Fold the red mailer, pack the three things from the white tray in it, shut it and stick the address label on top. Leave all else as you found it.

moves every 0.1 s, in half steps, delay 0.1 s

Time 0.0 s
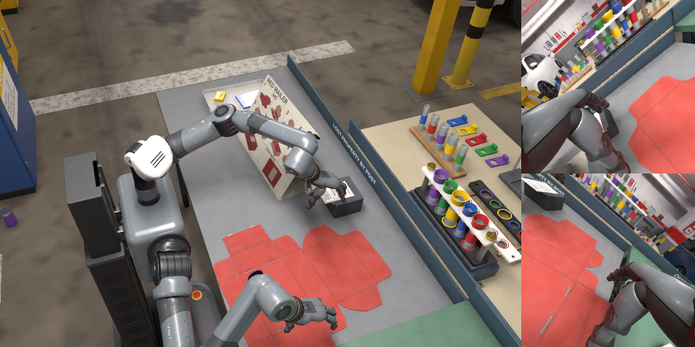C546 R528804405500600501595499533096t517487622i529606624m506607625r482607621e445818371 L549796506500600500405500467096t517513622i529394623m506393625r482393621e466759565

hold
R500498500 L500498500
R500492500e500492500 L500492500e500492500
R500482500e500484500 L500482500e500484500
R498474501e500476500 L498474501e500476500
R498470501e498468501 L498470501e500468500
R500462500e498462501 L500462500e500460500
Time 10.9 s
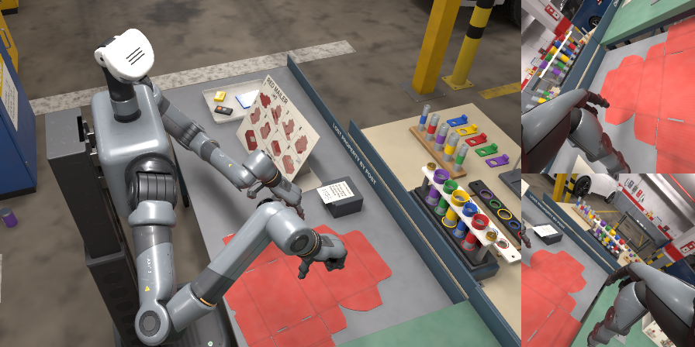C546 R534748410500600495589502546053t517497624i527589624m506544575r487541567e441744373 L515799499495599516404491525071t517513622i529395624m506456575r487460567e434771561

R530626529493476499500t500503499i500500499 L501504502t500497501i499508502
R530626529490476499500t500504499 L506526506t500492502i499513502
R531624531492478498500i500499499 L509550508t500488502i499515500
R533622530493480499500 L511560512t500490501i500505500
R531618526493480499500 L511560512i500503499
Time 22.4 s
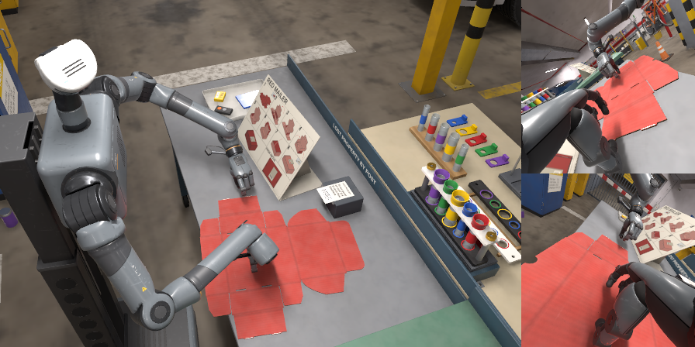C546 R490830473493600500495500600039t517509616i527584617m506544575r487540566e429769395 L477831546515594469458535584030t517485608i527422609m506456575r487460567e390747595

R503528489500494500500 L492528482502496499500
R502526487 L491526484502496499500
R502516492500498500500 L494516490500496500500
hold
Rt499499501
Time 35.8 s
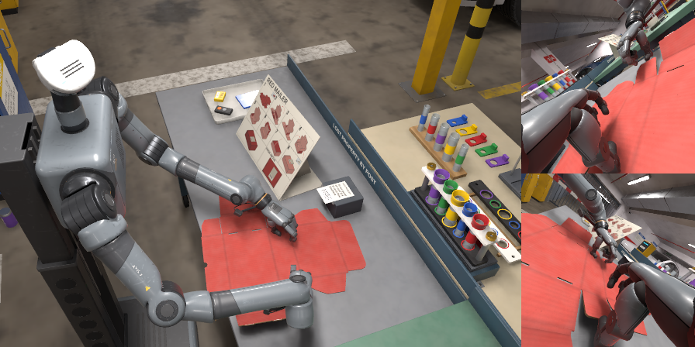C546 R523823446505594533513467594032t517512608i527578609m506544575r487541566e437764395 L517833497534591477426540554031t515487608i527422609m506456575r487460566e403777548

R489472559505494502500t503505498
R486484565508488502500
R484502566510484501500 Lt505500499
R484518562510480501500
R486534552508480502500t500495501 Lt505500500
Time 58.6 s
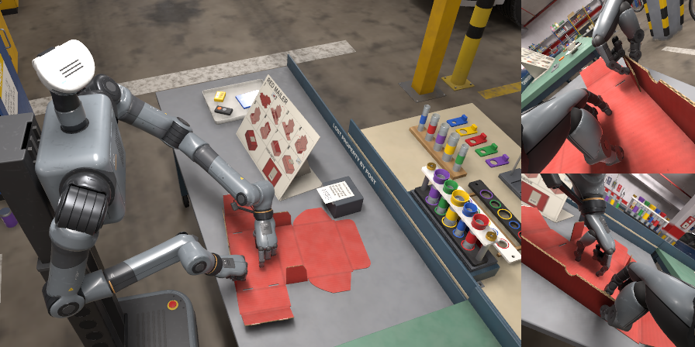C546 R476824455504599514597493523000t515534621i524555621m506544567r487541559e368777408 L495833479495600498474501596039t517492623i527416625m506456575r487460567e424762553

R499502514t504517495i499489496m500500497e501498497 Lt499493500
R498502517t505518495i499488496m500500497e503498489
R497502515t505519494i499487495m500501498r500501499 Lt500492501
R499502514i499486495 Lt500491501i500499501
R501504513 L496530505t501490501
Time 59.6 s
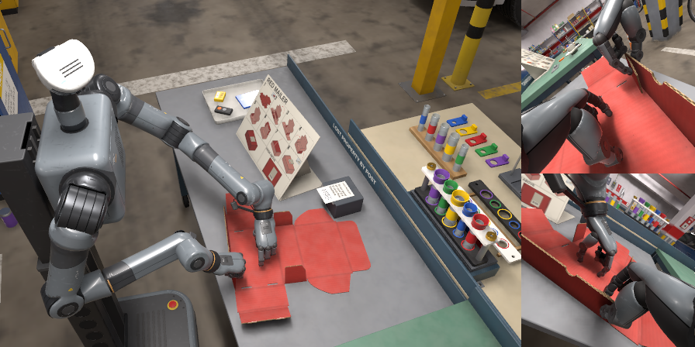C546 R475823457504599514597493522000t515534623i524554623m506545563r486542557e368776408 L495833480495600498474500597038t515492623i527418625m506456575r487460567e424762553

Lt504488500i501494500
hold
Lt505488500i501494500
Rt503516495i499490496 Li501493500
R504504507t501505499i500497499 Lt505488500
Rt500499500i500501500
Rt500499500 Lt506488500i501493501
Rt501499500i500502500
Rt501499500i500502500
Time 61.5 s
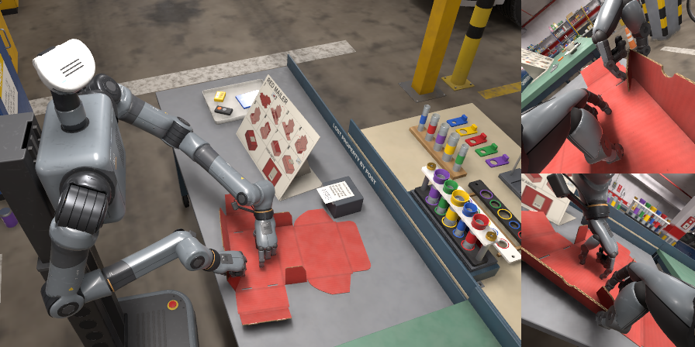C546 R474820458504599515597493523013t517526623i525567624m506544573r487541565e368776407 L495833480495600499475500597037t518488623i527414625m506456575r487460567e425762553

R516440496500488500500t500490501i501511501m500500501r500500501 Lt502496501
R517462497497478499500t499478502i502521502m500500503r500500503 L494530501i500501501
R514488501495470498500t499479501i502519501m500500503 Lt502497501
R514498501494464497500 Li500501501
R514498501495464498500 Lt502497500
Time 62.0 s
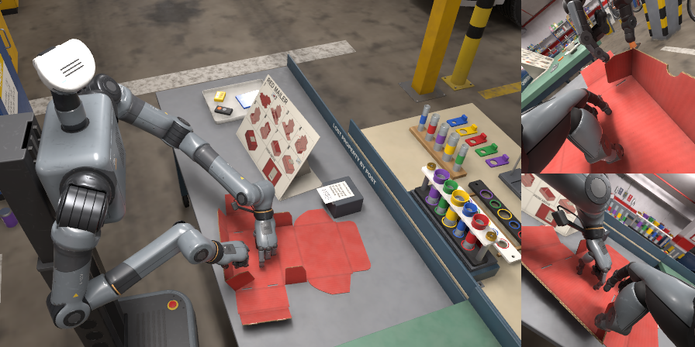C546 R477809457503599512591492541035t517512624i527582625m506544575r487540567e377775396 L495833479495600498474500597037t518489624i527415625m506456575r487460567e425762553

R514498501495464498500 Li500501500
R514500501494464497500
R514500501494464497500 Lt501497501
R513498502495464498500 Lt501498501
R513498502495464498500 Li500501500
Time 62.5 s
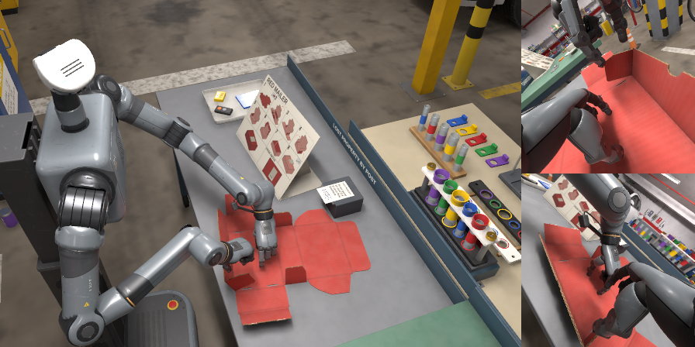C546 R479808457503600507571493570039t516509623i527584625m506544575r487540567e391771384 L495833479495600498474500597037t518489624i527415625m506456575r487460567e425762553

R514498501495468498500 Lt501498500
R512500500497480499500 Lt501498500i500501500
Lt501498500
Lt501498500
R503502501
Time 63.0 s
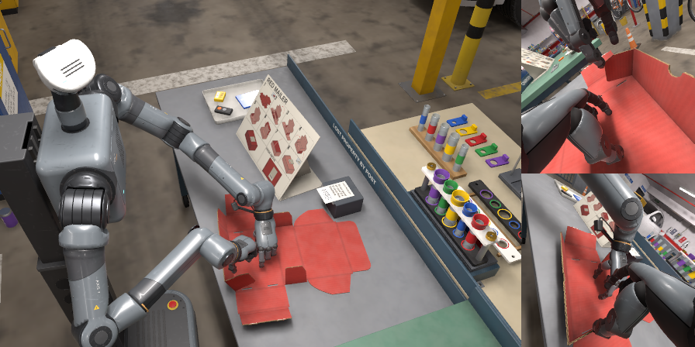C546 R481807457503600504557495582039t516509623i527584625m506544575r487540567e397769380 L495833479495600498474500597038t517490623i527415625m506456575r487460567e425762553

hold
Lt501499500
R505504502
R507506501
Lt500499501
Li500502500
hold
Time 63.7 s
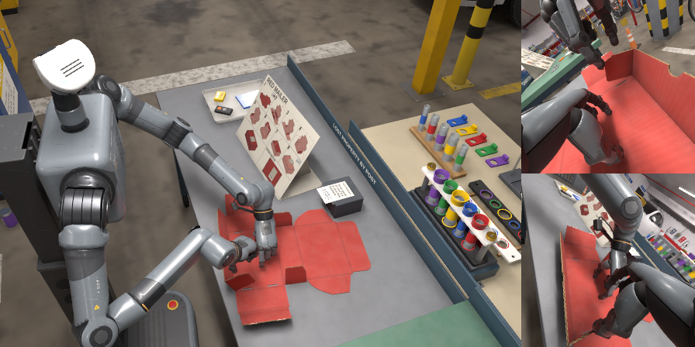C546 R481808457503600504557495582039t516509623i527584625m506544575r487540567e397769381 L495833479495600498474500597038t517490623i527416625m506456575r487460567e425762553

hold
L495492528
L492454548498498501500t500491500i499509500m500500499r500500499
L491428549497492499500t501483498i499518498m500500497r500500497
L476432543497486499500t501476496i498524496
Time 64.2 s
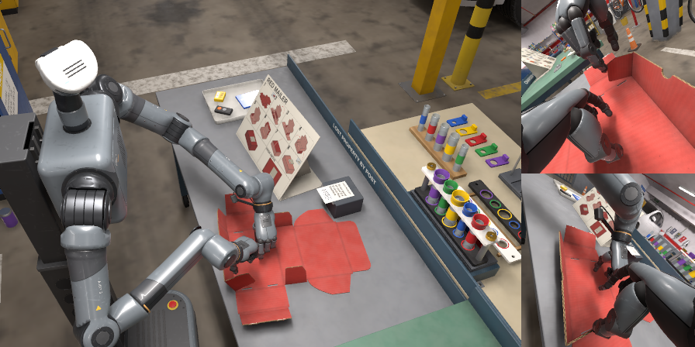C546 R482808457503600505557495582039t516509623i527584625m506544575r487540567e397769381 L494825487494600498471500596026t517483623i526425625m506456574r487460566e421761562

L459452537496476500500t500506500i501494500m500500501r500500501
R500502504499498503500t500498500i500502500 L450468533496468500500
R517510530501494513500t500495500i500505500 L446478530496464500500
R533520555503488526500 L444480531496462500500t499507500
R535538563503488526500e586518550 L442486532495464503500
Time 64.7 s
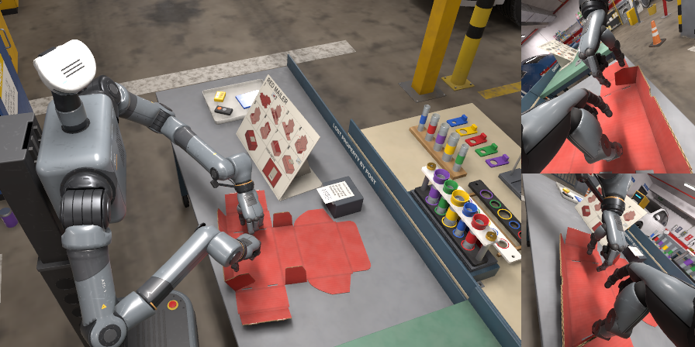C546 R485810463493600505553499585045t516505623i527588625m506544575r487540567e407770384 L481815495496600493445504584034t517488623i527419625m506456575r487460566e402764576

R531556559502492520500e563518554 L441488533494464501500
R520576551501496511500e538518552 L436490536494462501500t500503500i500497500
R512584542501498502500e518516545 L430492539494462501500
R506558522 L426496544495464503500
R501520506 L425502547495464503500
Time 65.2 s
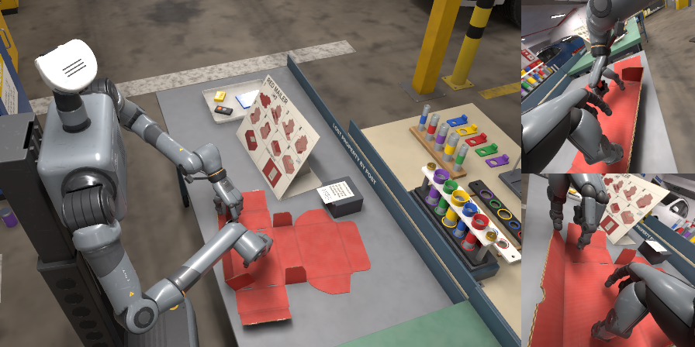C546 R490827476483598505549504587046t516504623i527589625m506544575r487540567e418774396 L463813506498599486420507559038t517491623i527416625m506456575r487460566e374766581

L423506550493464504500
L419508552491464505500
L423512550492468502500
L430522546492470502500
L450538533495478503500
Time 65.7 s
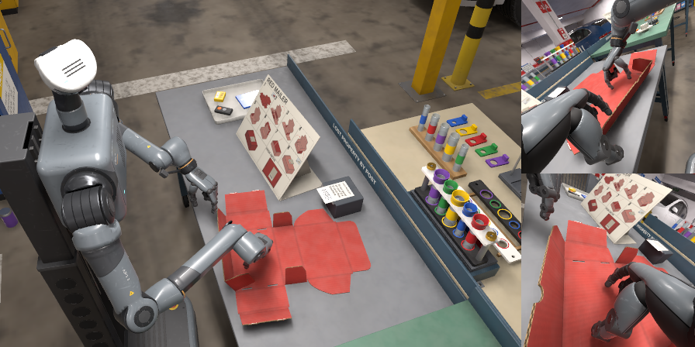C546 R490827475483598506549503587046t516504623i527589625m506544575r487540567e417774396 L443815519501597478405508530038t517491623i527416625m506456575r487460566e341758578

L471552518499488503500
L491564508
L498566501500498500500
L500542500
L500512500500500500500
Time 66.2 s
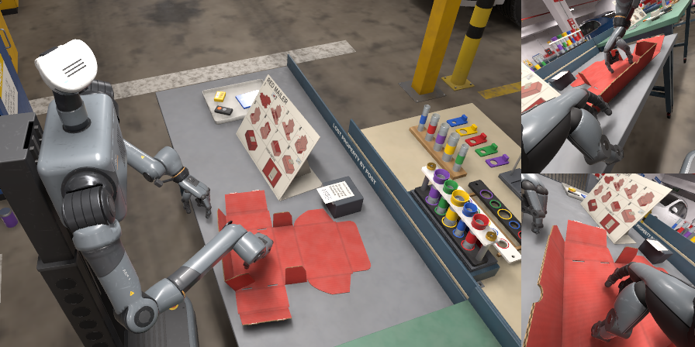C546 R490827475483598506549503587046t516504623i527589625m506544575r487540567e417774396 L439829522502597477403508524038t517491623i527416625m506456575r487460566e336760572

L500500500
hold
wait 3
R497498499
hold
hold
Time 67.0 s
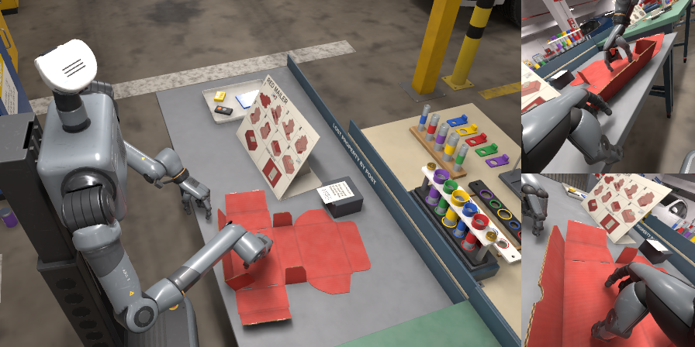C546 R490827475483598506549503587046t516504623i527589625m506544575r487540567e417774396 L439829522502597477403508525038t517491623i527416625m506456575r487460566e336760572

hold
R500514500 L530494504500502500500
R498530501498502501500 L559486506501504502500
R499538503498504501500 L572486505503502501500
R499536503501504502500 L573488503503496501500
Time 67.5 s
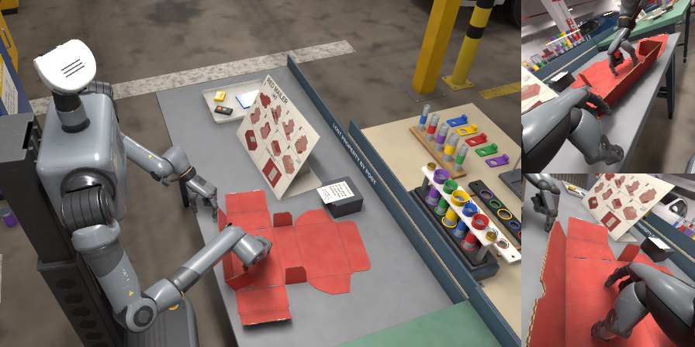C546 R490832476483598505551504586046t516504623i527588624m506544575r487540567e416775397 L449827523501598478404507526038t517491623i527416625m506456575r487460566e346763575

R497524499 L570492493504484500500
Ri500503501 L566496483504474500500
Ri500504501 L562500467506472499500
Rt501499500 L555502455506470499500i500498501
R495522496495500503500i501505500 L541502442504472500500
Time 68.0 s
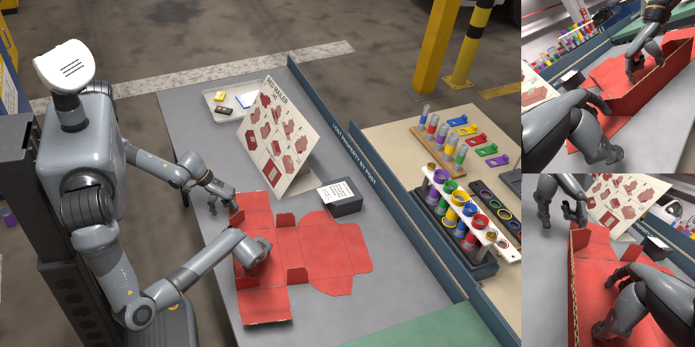C546 R490832476484598508552501586044t516504623i527586625m506544575r487540567e416775398 L466826517506598483400507505038t517491623i527417625m506456575r487460566e356777558

L527500434504474500500t500496500i500503500
Ri501506500 L514498430504480500500t500491500i499510499
L501500437503488501500t500489500i499510499e508510454
Rt501498500i501506500 L499502457t500497500i500503500e511504491
Rt501498501i501507500 L503502480t501492499i500507499m500500498r500500498e511502508
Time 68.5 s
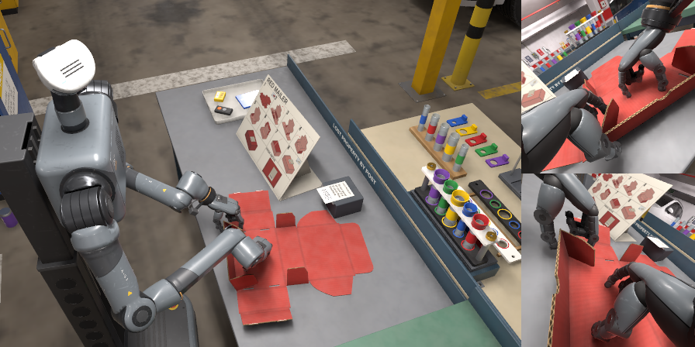C546 R490832476484598508552501586044t517505623i527587625m506544575r487540567e416775398 L469826501508599487401507490025t517482623i526426625m506456575r487460566e359781542

L503502489500500500500t501485497i499514497m500500497r500500497e507500505
L504502491t502480496i499519495
Rt500498500i501508500 L505500488t501485497i499514496m500500497r500500497
Rt500497500i500504500 L505500488t501486497i499511497m500500497r500500497
Rt500502500i500497500m500500499r500500499 L506500490t501487497i499508498m500500497
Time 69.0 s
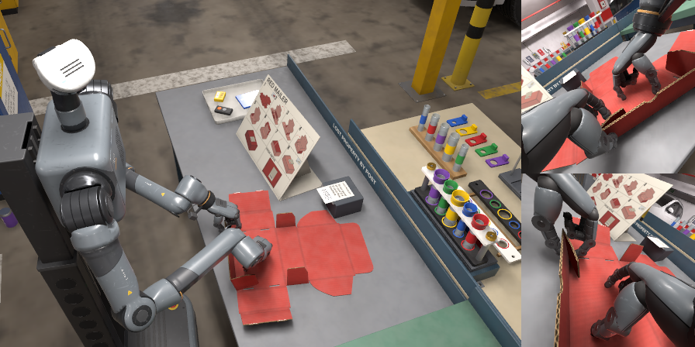C546 R490832476485598508552501586045t517504624i527587626m506544575r487540567e416775398 L469826498508599487401507490002t516468621i525443620m506456571r487460562e361782542

Rt500508500i499490499m500500497r500500497 L504500491t502488497i500505499m500500497r500500497
Rt500516500i499484499 L504500491t503484495i499507498m500500497
Rt500516500i499486500m500500497r500500497 L503500489t504483495i499508498m500500497r500499497
R496522493t500511500i499492500m500500497r500500497 L504500486t504482494i499509497m500500497
R495524491t500505499i500498500m500500497r500500497 L503500485i499511496m500500497r500499498
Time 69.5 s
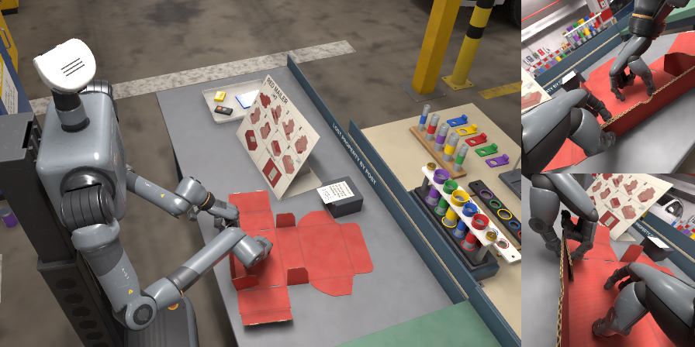C546 R490832477484599507552502586035t517510624i527580625m506544571r487540563e416775398 L468826497508599487401507490000t515465621i524445621m506455566r487459558e361782541

Rt501500500i500502500m500500497r500500497 L501500486t505482494i499512496m500500497r500499498e505502504
Rt500498500i500504501m500500497r500500497 L501500486r500499499e507502512
Rt501497500i501506501r500501498 L503502489t505481494i499513495r500499499
Ri501507501m500500499r500501500 Lt505480493i499514494
Rt501497500m500500502r500500502 L502502492
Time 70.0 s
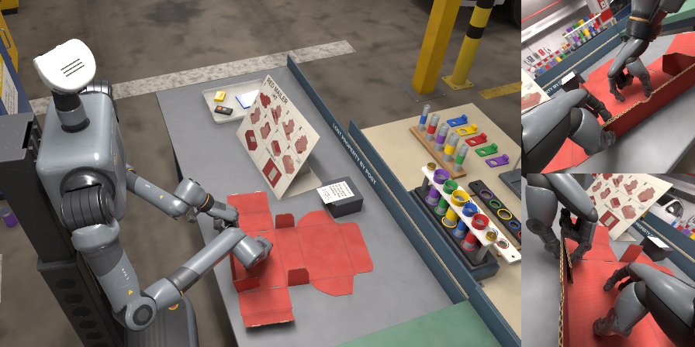C546 R490832476485599507552502586036t516509624i526578625m506544567r487541559e416775398 L468825495508599487401507489000t515465622i524445622m506455564r486457556e362782542

Rt501497500i501509500m500500503r500500503
Rt500497500m500500504r500500503
R495524498r500500503
Rt500496500m500500502
Ri501509501
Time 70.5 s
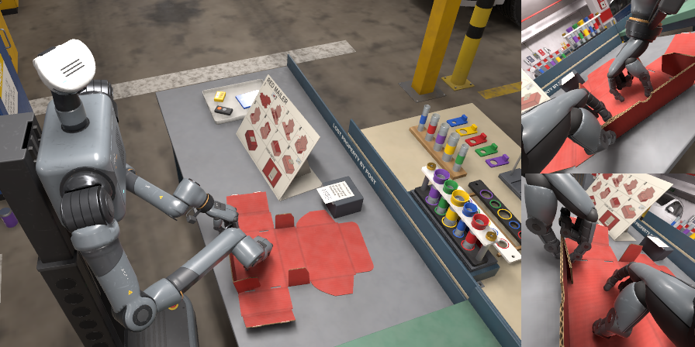C546 R490832476484599507552502586037t516507624i526578624m506544572r487541564e416775398 L468825495508599487401507490000t515465622i524445623m506455563r486457556e362782542

Rm500500501r500500501
Rm500500501 Lt503485495i499511496
Lt501495499i500504499
Rm500500501 Lt500501500i500499500
Rr500499501 Lt500501500
L503504498t500501500i500498500
Lt501501500i500497500
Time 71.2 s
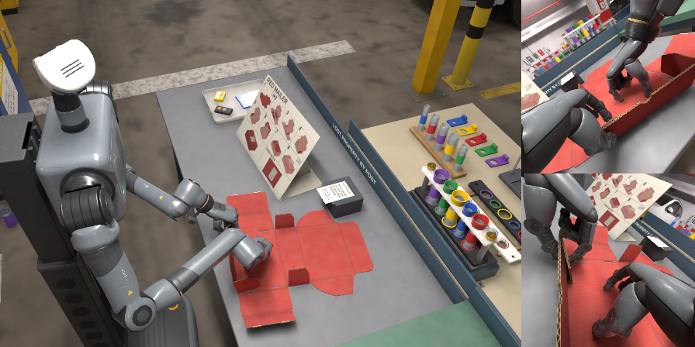C546 R490832476485599508552502585038t516506624i526578625m506544573r487540565e416775398 L468825494508599487401507490002t514468623i524443623m506455563r486457556e362782542

Lt501506500i501493501m500500502r500501502
Lt502508500i501489501m500500506r500501505
Lt502509500i501487501r500503506
Lt502507500i501489501m500500506r500502506
Lt501501500i501492501m500500505r500501505
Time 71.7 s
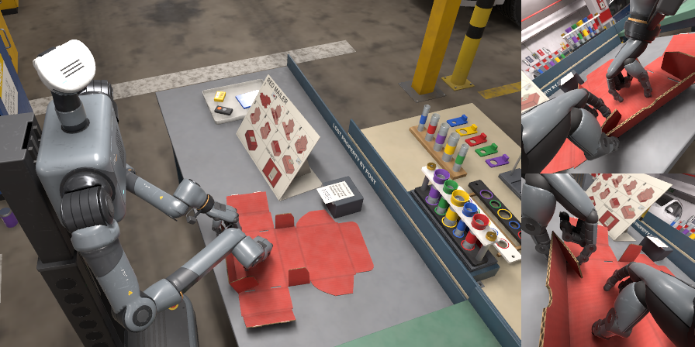C546 R490832476485598508552501585039t517506624i526579625m506544573r487540565e416775398 L468825494508599487401507490019t517478623i526429624m506456570r487460562e362782542

Lt500499501i500497501m500501505r500500504
R494520497 L503498501t500495500i500502500
R488506500 L500476504t501489498i499511498m500500499r500499499
R481492504 L499452507t501487497i499513497m500500497r500500497
R469488510t500498500i500507500m500500502r500500501 L506434510500504500500t501493499i500507499m500500498r500500498
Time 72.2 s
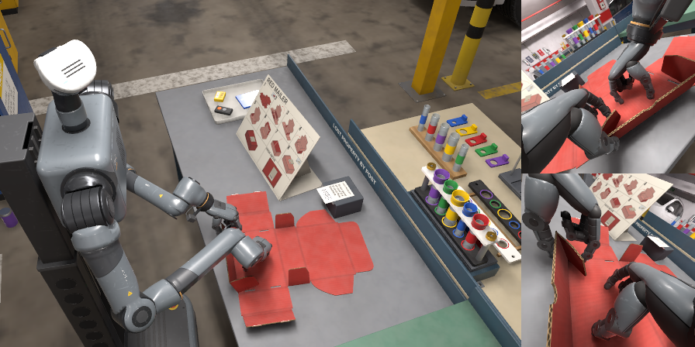C546 R489831476483598507552503585044t516505624i527586625m506544573r487540565e415776397 L468820495508599487401507490010t517472622i525433623m506456572r487460564e361782542

R458488515i500504500 L511434512502510499500t500504501i500497501m500500501r500500501
R455494514i500503500 L518456515504520500500t500511502i501491502m500500503r500500503
R458498510i500501500 L523480517505530502500t499511501i501491501
R464502506i500499500 L529490518506534503500
R469502502t501500500 L528492521505536502500i500498500
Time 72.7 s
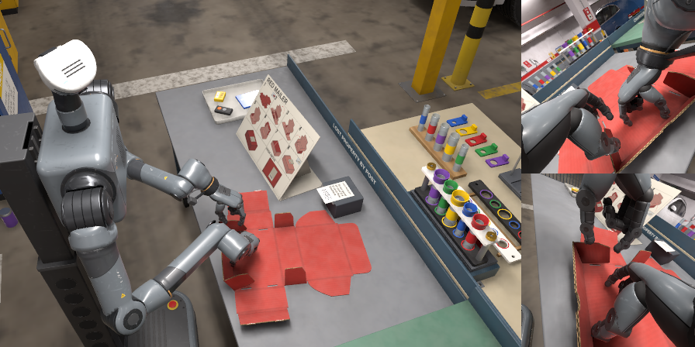C546 R478830479483598506551504586047t516503624i527590625m506544575r487540566e408777396 L473810499505599489401506511023t517480624i526426625m506456575r487460566e370781550

R472500500 L525492520505536502500
R474500499 L525492520507534501500
R484500500 L525492520507534501500
R497500499 L525492520505534502500
R513498495 L525492520505534502500
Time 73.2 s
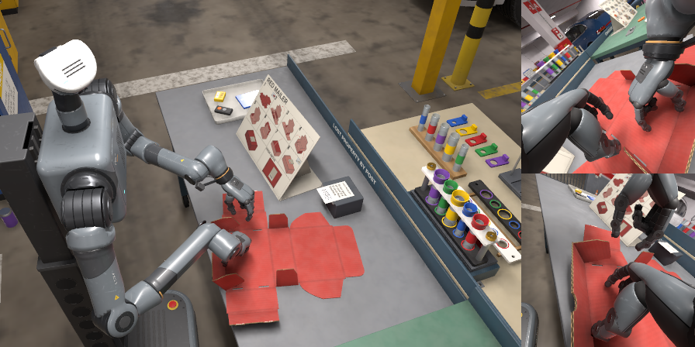C546 R473830479483598506551504586046t517504624i527589625m506544575r487540566e404776394 L480808504501600494410504543024t517481623i526426625m506456575r487460566e382777563

R529494491 L527492519504534500500
R537490488 L529492518504536500500
R538490486 L530494517506534499500
R536490487 L538494515507534496500
R533492489 L546496513506534494500
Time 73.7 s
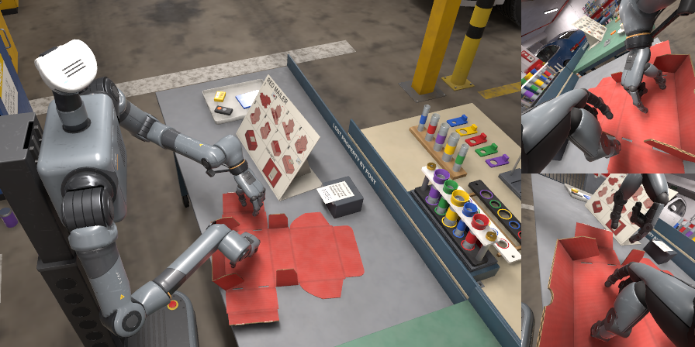C546 R481827476483598506551504586047t517503624i527589625m506544575r487540566e410775394 L488806510502600500429501570024t517481623i526426625m506456575r487460566e396769572

R521496493 L556498510505532493500
L567500508505530488500
L572502505504532486500
L569502505504530486500
L542500502502518492500
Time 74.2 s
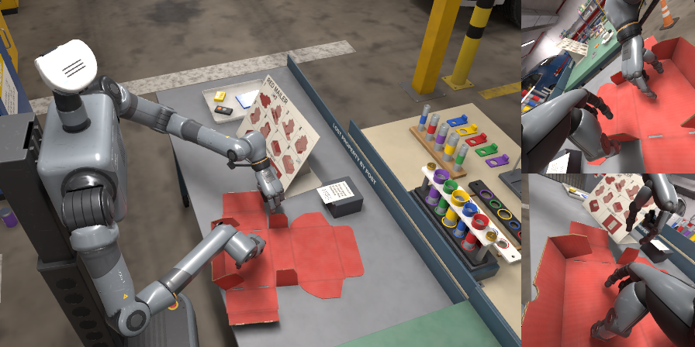C546 R484827475483598506552504586047t517503624i527589625m506544575r487540566e412775394 L506806512512599502453504588024t517481623i526426625m506456575r487460566e412762572

L514500501
hold
hold
hold
R500510500500502500500 L506520499500502500500t500497500i500502500
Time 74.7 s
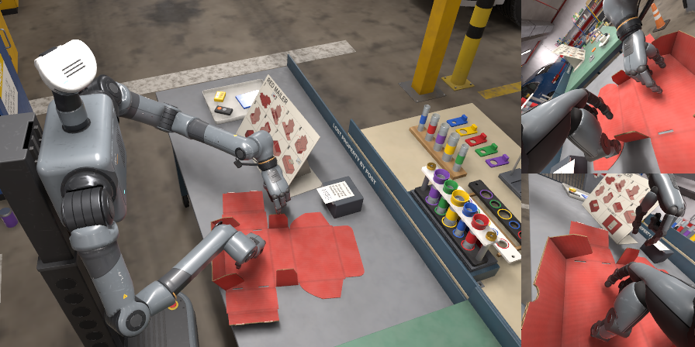C546 R484827475483598506552504586047t517503624i527589625m506544575r487540566e412775394 L508806512513599502455504589024t517481623i526426625m506456575r487460566e414761572

R500522500500504500500 L512540500500504500500t500495500i499504500
R500526500500506500500 L513546499499504498500t500495500
R498526501500506500500 L513546499501506497500i499504500
R498524501500504500500 L512546500t501497500i500503500
R498524501500504500500 L512542500500504500500t501488497i499511497m500500498r500500498
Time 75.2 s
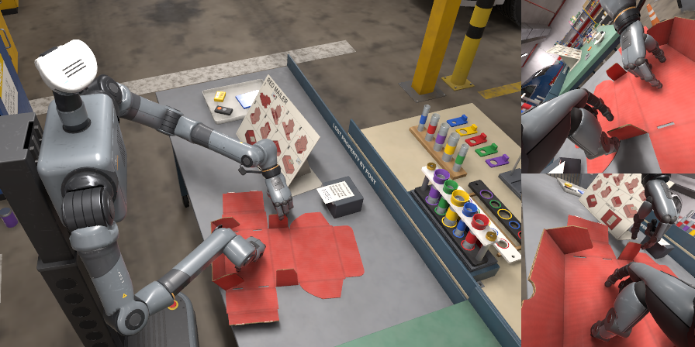C546 R484832475484598507555503583046t517503624i527588625m506544575r487540566e411776396 L511818512514599502459504591016t517476623i526431625m506456575r487460566e416762567

L507526501t500499500i500502500m500500501r500500501
R498522497 L505510502t500492498i499508498m500500498r500500499
Ri500502500 L504504503500500500500t499506502i500495502m500500501r500500501
Ri500503500 Lt500502501i500499501
Rt499501500 L504502500t500500501i500500501
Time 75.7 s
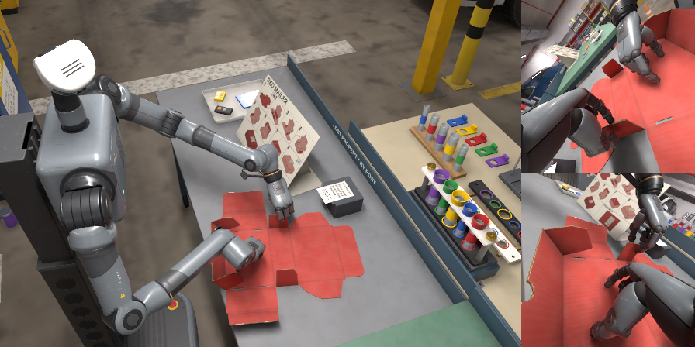C546 R484832476485598509556501583046t517503624i527587625m506544575r487540566e410776396 L512821512514599501460504592011t517473623i525435625m506456574r487460566e417762566

Ri500504500 Lt500496500i500504500
Ri500504500 L503502498t500495500i500504500
Ri500505500 Lt500496500i500504500
Lt500496500i500504500
Lt500496500i500504500
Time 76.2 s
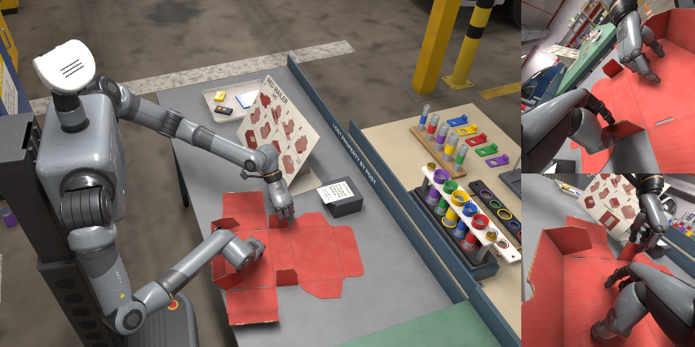C546 R484832476485598509556501583046t517503624i527587625m506544575r487540566e410776396 L512821511514599502460504592002t517467623i525440625m506456575r487460567e417762566

Ri500506500 Lt500496500i500504500
Lt500496500i500504500
Lt500496500i500505500
Ri501506499 Lt500496500i500505500
Ri501507499 Lt500496500i500505500
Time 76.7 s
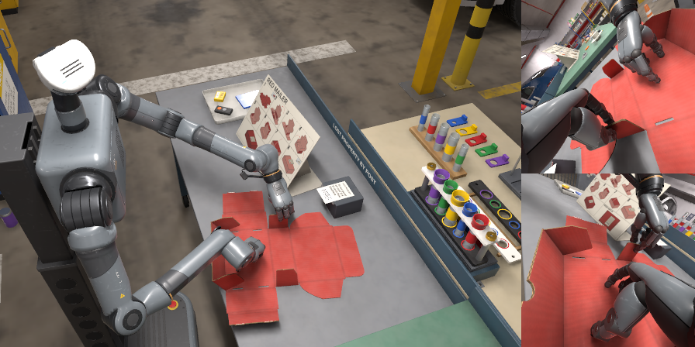C546 R484832476485598509556501583046t517504624i527588625m506544575r487540566e410776396 L512821511514599502460504592000t517462624i524446625m506456575r487460567e417762566

Lt500495498i499506497
Lt502484493i499517491m500500497r500500498
Lt504473487i498526484r500500497
Rt499500499i501507500 Lt505471486i498527484m500500497
Lm500500497r500500497
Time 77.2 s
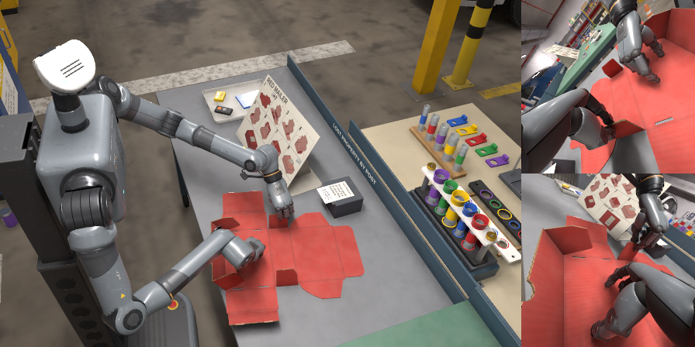C546 R484832476484598508556502583046t517504624i527588624m506544575r487540566e410776396 L512821511514599502460504592000t516460623i524449624m506456572r487460564e417762566

Lm500500497r500500497
Ri501507500 Lm500500497
Ri501507500 L504500500m500500497r500500497
hold
Rt499500501i501508500 Lm500500497r500499497
L504500500
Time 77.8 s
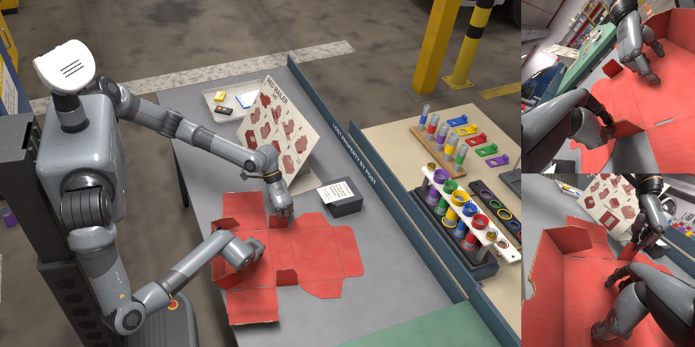C546 R484832475485598509556501583046t517504623i527588625m506544575r487540566e410776396 L512821511514599502460504592000t516460623i524448624m506456567r487460560e417762566

Rt498500501
L502500499m500499498r500499498
L485492497501500490500
L466486496502502483500
L453486494502502478500
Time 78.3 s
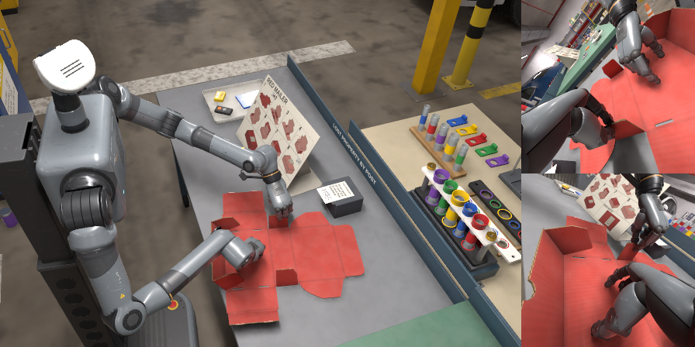C546 R484832476484598509556501583046t517504624i527588625m506544575r487540566e410776396 L510820511520598502460506592000t515459623i524448624m506455564r487458557e411764569

L449492492502500478500
L447498491501500481500
Rt499499499 L447506491501502481500
Ri501508498 L448514490503502480500t508474487i498528483r500499500
L448520490504502482500
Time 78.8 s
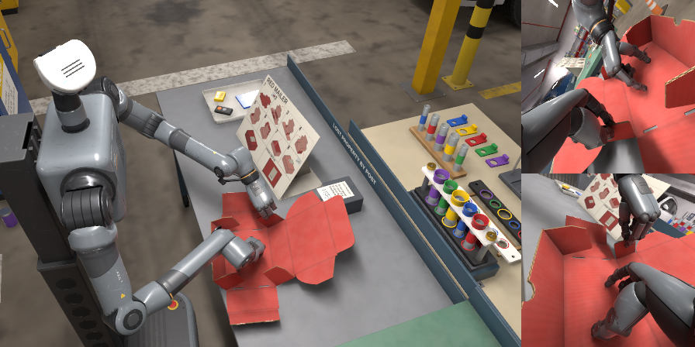C546 R484832476484598509556501583046t516504624i527589625m506544575r487540566e410776396 L498818509540592504462513592000t514458622i524448624m506455564r487458556e393770572

L453528490502502483500
L458536491503500485500
Rt500501500i501506500 L461540492503500485500
Ri500505500 L466540492502502487500
Ri500504501 L479532496502502495500
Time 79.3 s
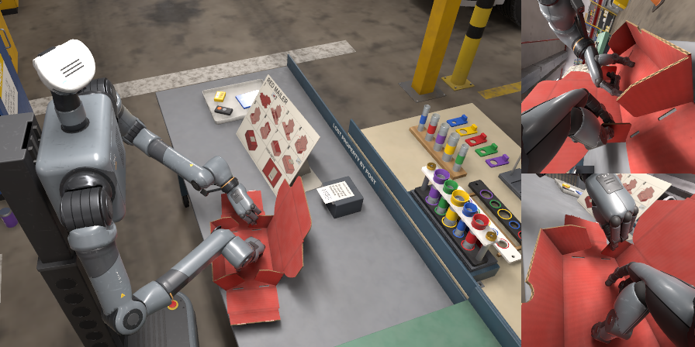C546 R484833476484598508556502583048t516503623i528591624m506544575r487540566e410776396 L488823508557582506465518592000t514458622i524447625m506455564r486457556e376775569

Rt500501501 L492520498t509476488i498530482
Rt500502501
Ri500503500
R499514498
R499480498496500505500t501502500e498500501
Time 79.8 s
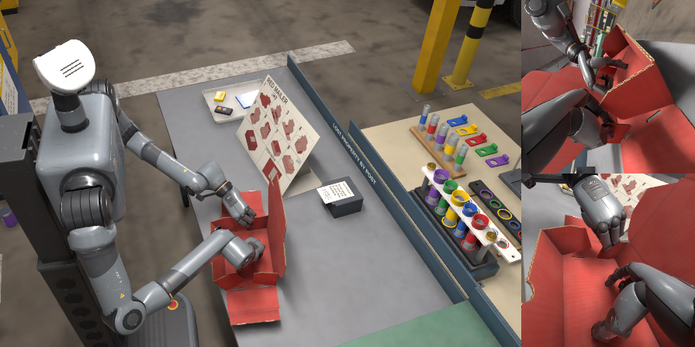C546 R484832475484598508556502583047t516504624i528591625m506544575r487540566e410776396 L486825507559581506466518592000t515458622i524447625m506455564r486457556e375775568

R500440496498500505500i500502500
R500426491505504513500t501499500i500497500
R495442482510510522500t500498500i500496500
R494458478515514526500
R493468476517516530500i500498500
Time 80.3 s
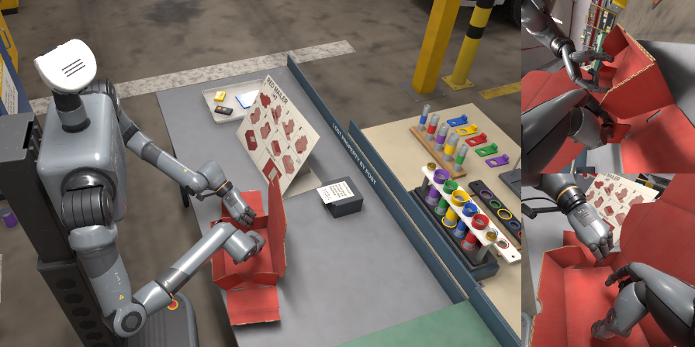C546 R482819473473595514560505580046t517504624i528590625m506544575r487540566e410775392 L486825507559581506466519592000t515458622i524447625m506455564r486457556e375775568

R492472474518516531500
R493472476518516529500 Lt510475488
R493474476519516526500
R492476474520516528500t500496500i500503500
R494480473521516525500t500493500i501507500 L497512499
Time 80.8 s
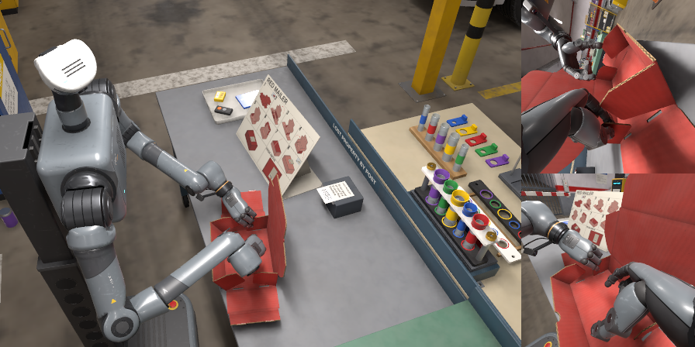C546 R479810467454581536569508571046t517504624i527589625m506544575r487540566e406774390 L486825507559581506466518592000t515458622i524447625m506455564r486457556e375775568

R494486473522518522500
R493490472523518521500t500496500
R495492471527518519500i500501500
R495496471528518517500
R495500471528518517500
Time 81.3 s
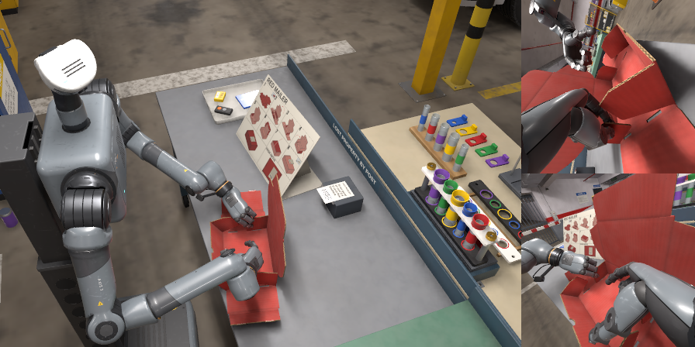C546 R478805461447560560579508561057t517497624i528596625m506544575r487540566e397775390 L486825507558581506466518592000t515458622i524447625m506455564r486457556e375775568

R495504471528520514500
R497506470529520511500
R497506470530520513500
R496506472529520511500
R494508473529522511500e467510528
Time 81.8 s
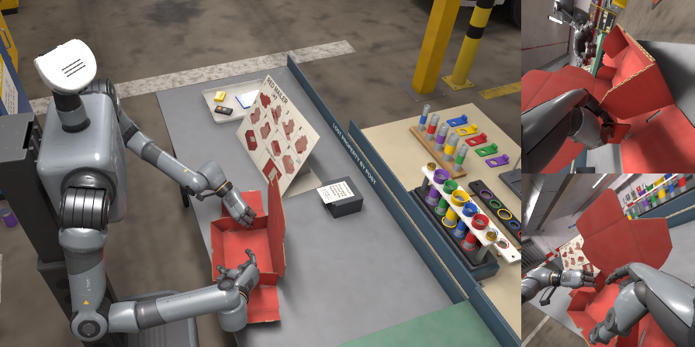C546 R476805453454534582588503547057t517496624i528596625m506544575r487540566e388776394 L486825507558581506466518592000t516458622i524447625m506455564r486457556e375775568

R493510476527522512500e468508532 Lt510476488i498531481
R493516488520524507500
R493526504513528502500
R496534514507526501500
R500538516503520498500e478502522
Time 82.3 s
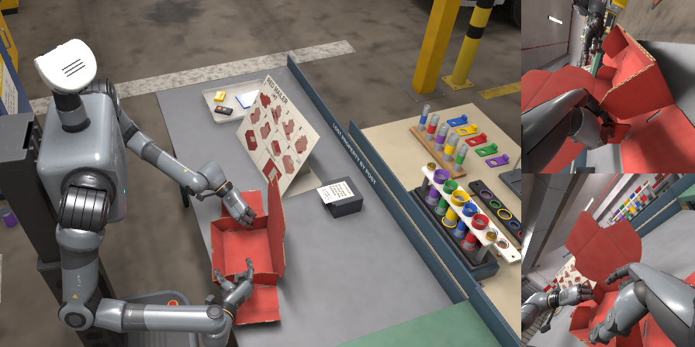C546 R475809451474514596597501526057t517496624i528596625m506544575r487540566e378778404 L486825507558581506466518592000t516458622i524447625m506455564r486457556e375775568

R509536511500512500500e499504507
R519528505e518506504
R527516503e526506501
R529508502499500503500
R531506501498500505500
